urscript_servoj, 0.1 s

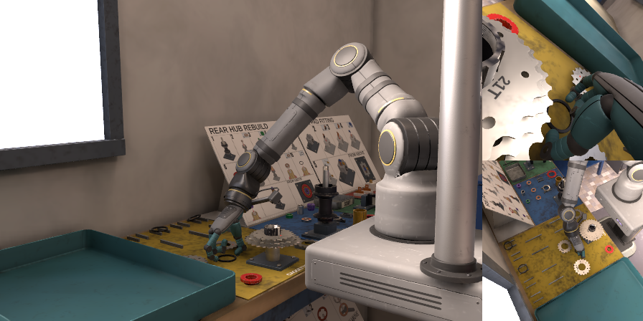R joints 40 49 47 115 8 28 -89, 408 124 802, -10 2 -99, 18 98 0, 29, tips 13 11 91, 13 69 92, 5 37 62. Torso joints 531. Camera -255 859 1147, 64 -76 -13, -77 -64 -1
servoj([0.7006, 0.8595, 0.8264, 2.0105, 0.1317, 0.4951, -1.5522])
rq_move(162)
set_thumb([0.013, 0.011, 0.091])
set_index([0.013, 0.069, 0.092])
set_middle([0.005, 0.037, 0.062])
set_torso([0.531])

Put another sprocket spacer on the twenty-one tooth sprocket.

servoj([0.6996, 0.8615, 0.8264, 2.0101, 0.1320, 0.4940, -1.5523])
rq_move(187)
set_thumb([0.014, 0.016, 0.091])
set_index([0.014, 0.064, 0.092])
set_middle([0.005, 0.036, 0.063])
